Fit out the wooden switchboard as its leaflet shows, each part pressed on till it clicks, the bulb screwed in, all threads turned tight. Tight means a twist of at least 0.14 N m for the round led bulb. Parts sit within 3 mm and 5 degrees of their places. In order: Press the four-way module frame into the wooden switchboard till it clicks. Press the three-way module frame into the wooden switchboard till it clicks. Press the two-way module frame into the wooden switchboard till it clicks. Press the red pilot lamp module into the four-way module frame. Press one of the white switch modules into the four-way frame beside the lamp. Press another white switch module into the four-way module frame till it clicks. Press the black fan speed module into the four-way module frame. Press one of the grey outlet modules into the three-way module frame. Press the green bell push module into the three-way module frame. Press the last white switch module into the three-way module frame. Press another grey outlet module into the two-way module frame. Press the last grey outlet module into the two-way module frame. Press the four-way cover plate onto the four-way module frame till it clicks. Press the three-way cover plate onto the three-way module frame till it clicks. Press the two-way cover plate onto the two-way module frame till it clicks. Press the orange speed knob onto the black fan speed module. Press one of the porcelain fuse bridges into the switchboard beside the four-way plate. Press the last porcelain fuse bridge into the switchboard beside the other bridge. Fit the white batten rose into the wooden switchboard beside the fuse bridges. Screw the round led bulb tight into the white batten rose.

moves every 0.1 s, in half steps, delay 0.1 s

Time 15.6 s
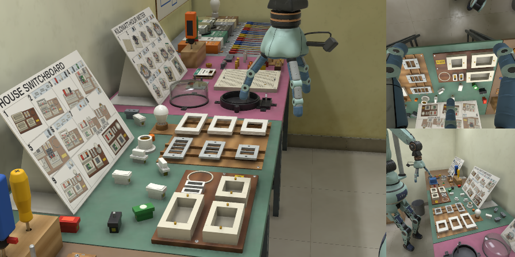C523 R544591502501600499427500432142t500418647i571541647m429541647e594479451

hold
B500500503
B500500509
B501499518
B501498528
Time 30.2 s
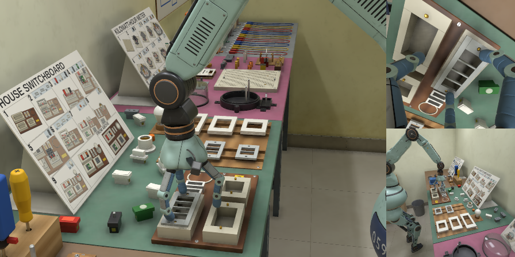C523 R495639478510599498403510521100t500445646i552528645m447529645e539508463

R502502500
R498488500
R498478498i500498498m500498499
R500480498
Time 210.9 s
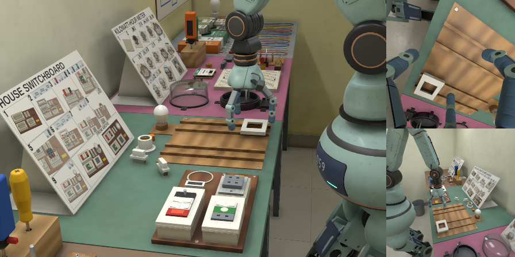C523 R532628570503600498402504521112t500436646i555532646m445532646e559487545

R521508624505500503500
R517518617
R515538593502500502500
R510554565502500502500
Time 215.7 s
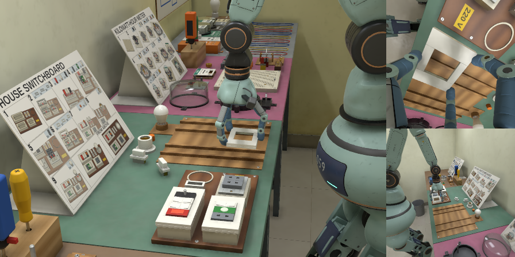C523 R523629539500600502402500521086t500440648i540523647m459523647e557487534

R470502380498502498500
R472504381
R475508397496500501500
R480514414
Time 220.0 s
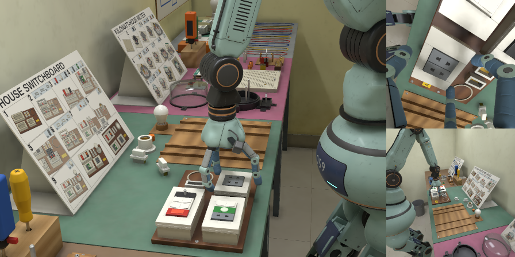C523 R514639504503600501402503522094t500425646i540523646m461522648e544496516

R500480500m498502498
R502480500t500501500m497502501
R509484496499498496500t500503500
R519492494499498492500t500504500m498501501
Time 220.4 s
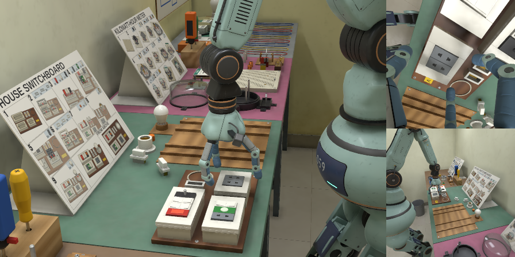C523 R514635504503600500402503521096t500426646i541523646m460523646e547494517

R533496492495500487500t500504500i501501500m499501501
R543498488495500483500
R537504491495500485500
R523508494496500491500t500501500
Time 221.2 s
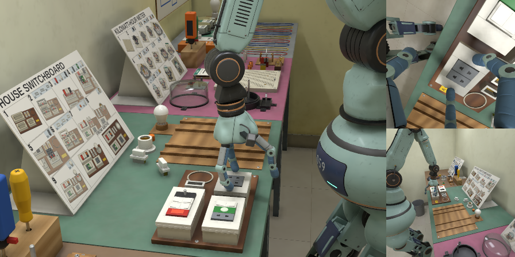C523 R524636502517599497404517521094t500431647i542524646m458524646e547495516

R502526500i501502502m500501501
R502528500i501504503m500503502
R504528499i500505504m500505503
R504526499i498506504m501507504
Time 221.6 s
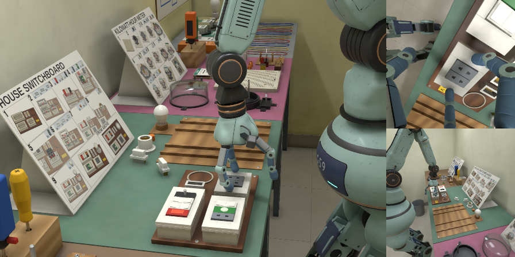C523 R524637502515599497403515521093t500431647i542522645m457522645e546495516

R504514499i497507504m503508504
R502502500
R500490500
R498480502i503500497m499499497
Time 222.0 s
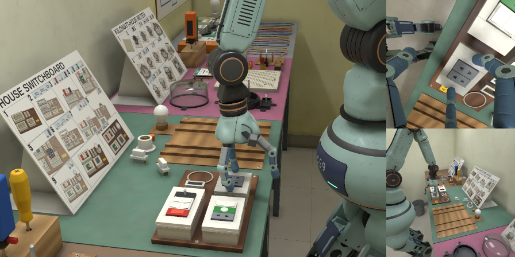C523 R525636502515599497403515521095t500431647i540526649m459527649e547494516

R498482502i503496497m498495497
R500492500i503497498m498496498
hold
hold
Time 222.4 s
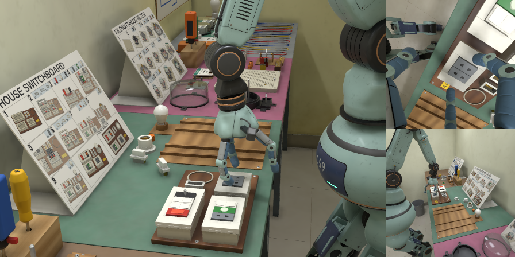C523 R524633502517599497404517521095t500431647i542524646m458524646e549493517

R491486516t500511500i495497500m505497500
R478472537t500520500i489494500m511494500
R457476567500500502500t500519500
R441490590501500504500t500513500i490494500m510494500
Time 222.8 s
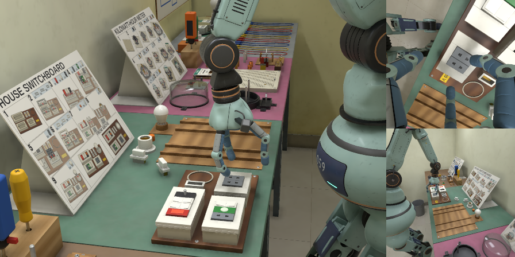C523 R521629507517599497404517520075t500446647i536520646m465520646e551491519

R434498604501500506500t500511500i490494500m510494500
R432500608503500506500t500512500i490494500m510494500
R431500608503500508500t500512500i494497500m505497500
R432500606503500508500t500512500i496498500m504498500
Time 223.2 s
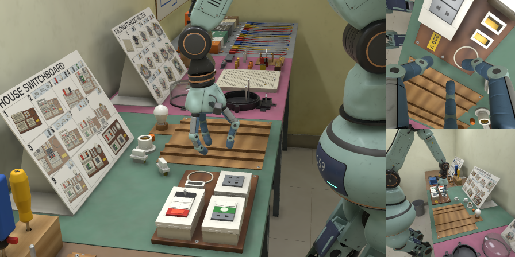C523 R506629529513599497403514521047t500462647i524514647m476514646e546493529

R431500608503500508500t500512500i497498500m503498500
R432500606503500508500t500504499i494496498m506497498
R432500608503500508500t500514494i479488490m521488490
R432500608503500508500t500505498i495497498m505497498
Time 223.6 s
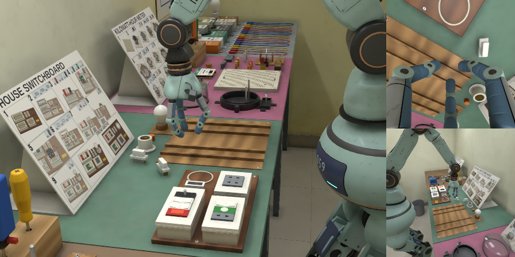C523 R491628552508600498403509521030t500473646i518510645m482511645e540498539

R431502608503500508500t500514495i487493493m513493493
R430502606503500508500t500496503i511507505m489506505
R432510604503500508500
R437522599503500508500t500493504
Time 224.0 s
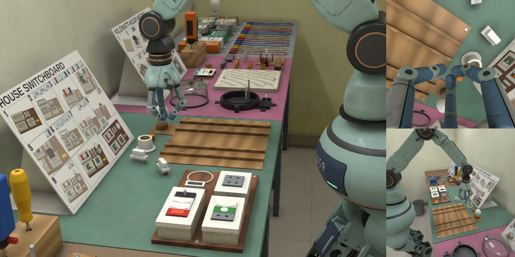C523 R475629575503600499402503521016t500481644i512507643m488507643e533506550

R451544576m495503502
R468562549503500504500i502501501
R482560524
R493544505
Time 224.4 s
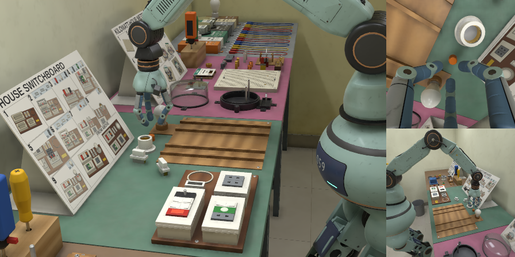C523 R466639590501600500402501521031t500477647i520512646m480511646e526519560

R500524500
hold
hold
R500500498
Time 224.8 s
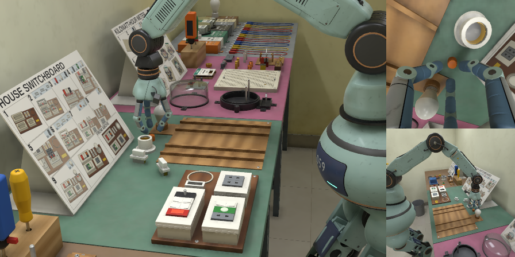C523 R465643590500600500402500521031t500477647i520512647m480511646e524523561

hold
hold
R500508498
R499514494
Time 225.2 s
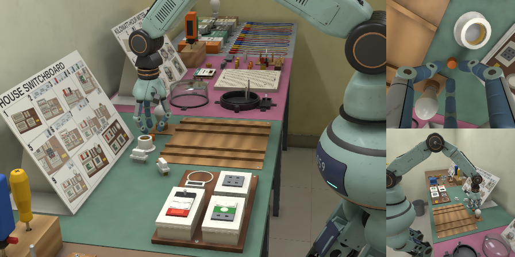C523 R465643590500600500402500521031t500477647i520512647m480511646e524522561

R497520496
R500524498
R500520500
R500514500
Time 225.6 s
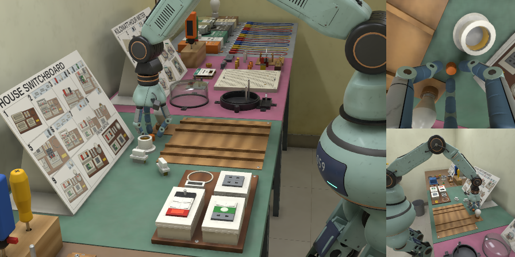C523 R465648589500600500402500521031t500477647i520512647m480511646e522525561

R500510500
R500508500
hold
hold
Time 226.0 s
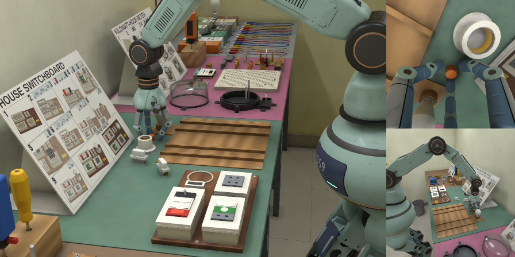C523 R465650589500600500402500521031t500477647i520512647m480511646e521527561

hold
Rt500508500i493496500m507496500
hold
hold
hold
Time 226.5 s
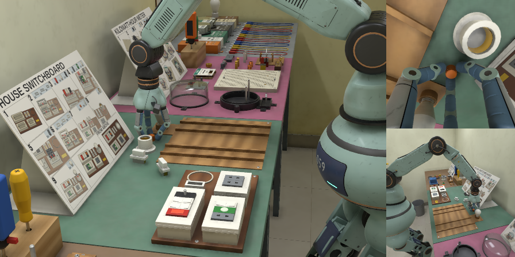C523 R465650589500600500402500521018t500484647i515509647m485508647e521527561

Ri498499500
Ri497498499m502499500
Rt500501499i496497498m503499499
Rt500502499i496497498m504499499
Ri495497498
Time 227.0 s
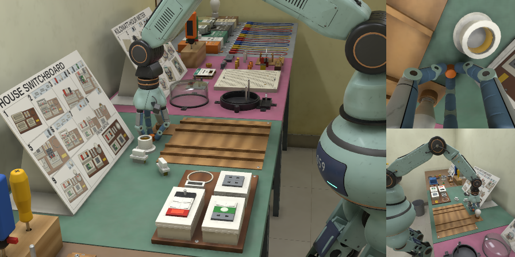C523 R465650589500600500402500521016t500484647i514508647m486508647e521527561

Rt500503499m504499499
Ri495497497m504499498
hold
R500496500
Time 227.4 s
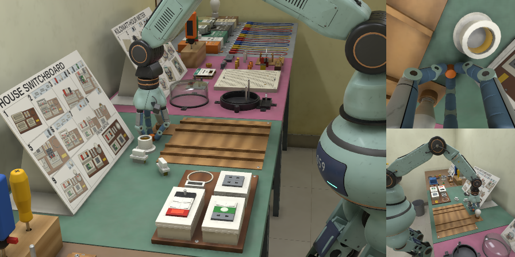C523 R465650589500600500402500521015t500484647i514507647m487508647e521527561

R500472498
R502448489
R511432459
R521432425
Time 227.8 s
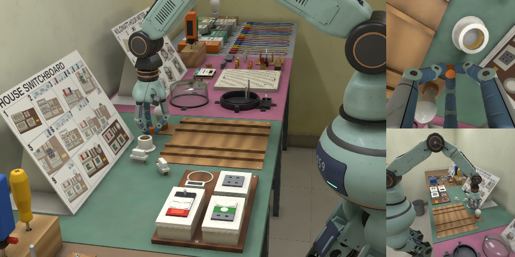C523 R466642587500600500402500521015t500484647i514507646m487508647e523522560

R526452400
R528478385
R528492379
R530494375
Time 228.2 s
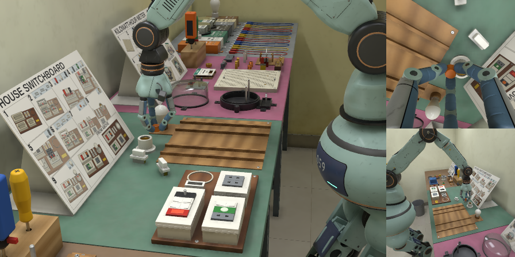C523 R472633565500600501402500521015t500484647i514507646m487508647e530509548

R530494378
R530494378
R530496376
R530496376
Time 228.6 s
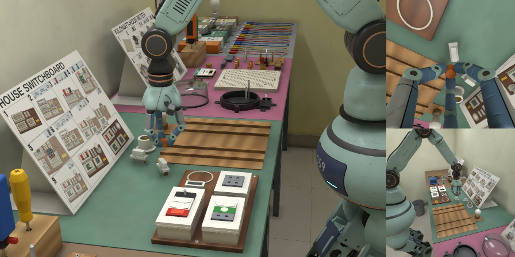C523 R479632538500600501402500521015t500484647i514507646m487508647e534503535

R530494375
R530494378
R530494378
R531496382
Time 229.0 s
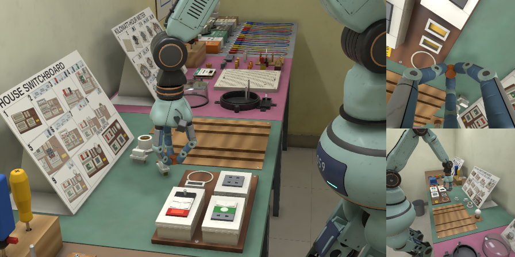C523 R486631511500600502402500521015t500484647i514507646m487508647e538500522

R525496396
R521498413
R515504440
R508512468
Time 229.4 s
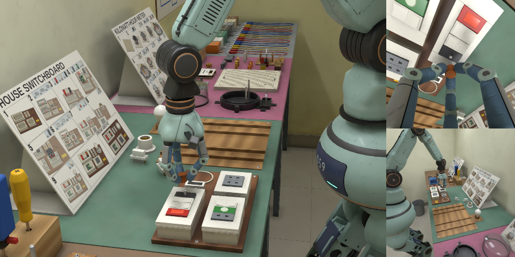C523 R492630490500600502402500521015t500484647i514507646m487508647e542499512

hold
R500504498
hold
hold
R500502502499500496500
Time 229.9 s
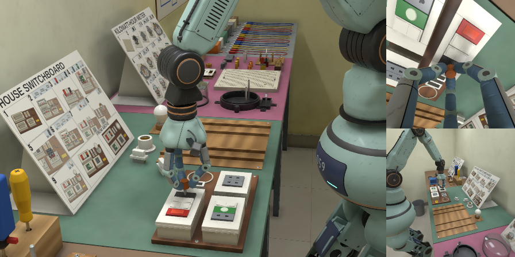C523 R492632488500600501402500521015t500484647i514507646m487508647e541501510

R500504502499500494500
R500506500
R500506500
R500506500
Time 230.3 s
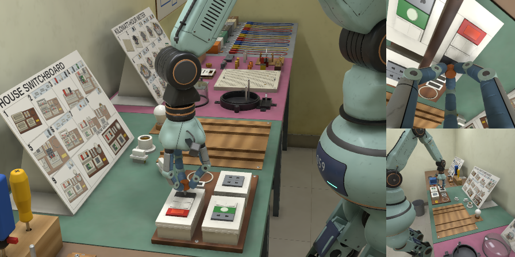C523 R492633488503600501402503521015t500484647i514507646m487508647e540501510

R500506500
R498508500
R500508500
hold
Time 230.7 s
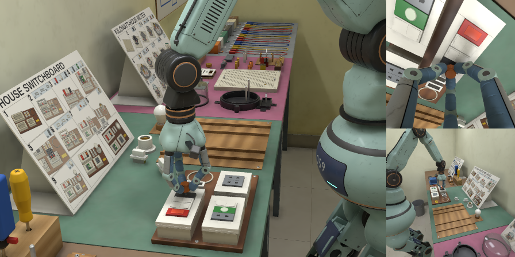C523 R492634488503600501402503521015t500484647i514507646m487508646e539502509

hold
R500500500
hold
hold
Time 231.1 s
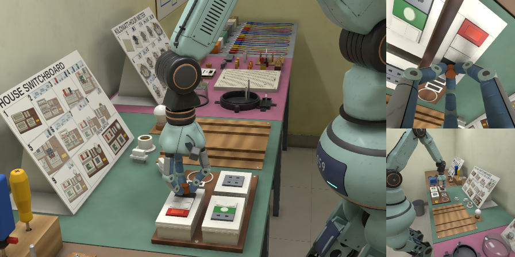C523 R492635488503600501402503521015t500484647i514507646m487508646e539503509

R500504500
R500508500
hold
R500502500
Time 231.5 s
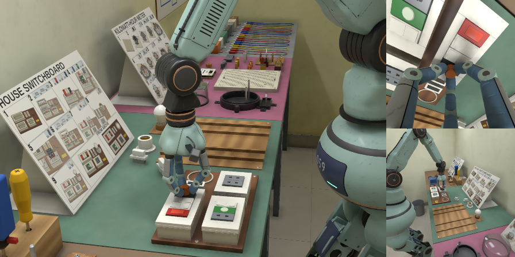C523 R492636488503600501402503521015t500484647i514507646m487508646e538503509

hold
hold
Rt500485499i511506499m489506499
Rt500485498i509505498m490505498
Rt500484499i510506498m491505498
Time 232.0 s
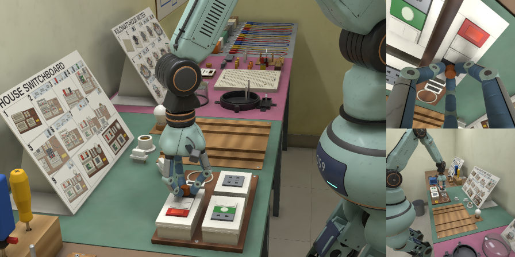C523 R492636488503600501402503521026t500477646i517509645m483510646e538503509

Rt500498501i505503501m496503501
Rt500504501i501501502m500500502
Rt500507501i498500502
Ri497499501
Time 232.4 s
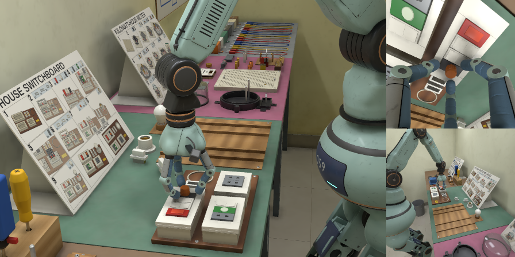C523 R492636488503600501402503521039t500472646i524513646m477513646e538503509

hold
hold
hold
R500488500t500505500i496498500m504498500
R500476500
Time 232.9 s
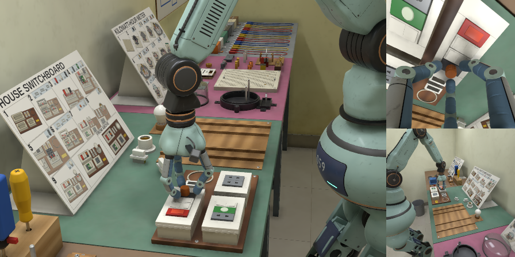C523 R492636488503600501402503521033t500475647i521512647m478512647e538503509

R500472500t500505500i496498500m504498500
R500476500t500505500i496497500m504497500
R500486500500500502500t500505500i496497500m504497500
R500496502499500504500t500505500i496497500m504497500
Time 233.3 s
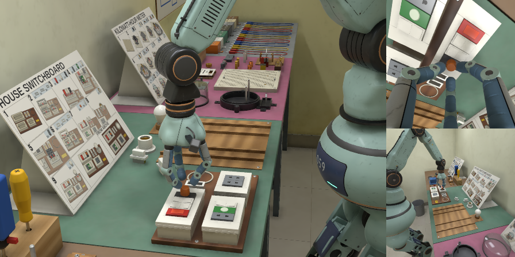C523 R492630488502600501402502521021t500483647i516509647m483510647e541500510

R500502502499500504500t500505500i495498500m505498500
Rt500505500i495498500m505498500
R500500500t500505500i495498500m505498500
Rt500505500i495497500m505497500
